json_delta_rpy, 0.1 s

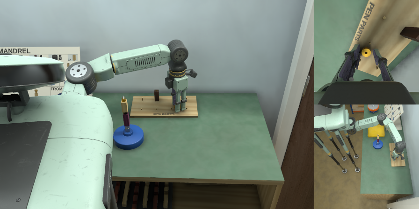R 649 -401 35, 0 0 -100, 93 36 0, 37. Base. Camera -387 -277 830, 80 -3 -61, -7 -100 -4

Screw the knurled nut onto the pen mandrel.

{"arm": {"grip": 0.00}}
